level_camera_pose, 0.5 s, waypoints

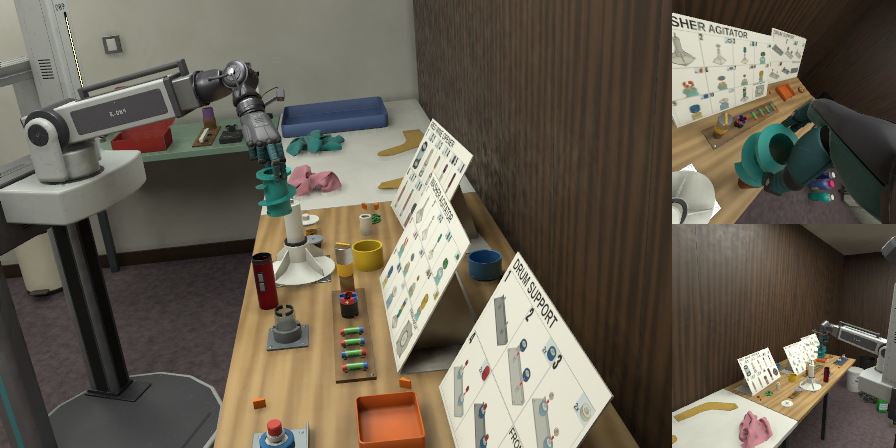R -191 470 1543, 1 100 0, 39 -1 -92, 72, tips 15 5 123, 24 91 122, 6 91 123, -8 29 65, -17 31 57. Base. Camera 1555, -4 37 93, 99 10 0
R452618636501600500539499408072t500500500i500500500m500500500r500500500l500500500 B500500500

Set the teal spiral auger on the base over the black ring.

R453610661501600500535500406057t503540492i498480501m500479497r500500499l500500501
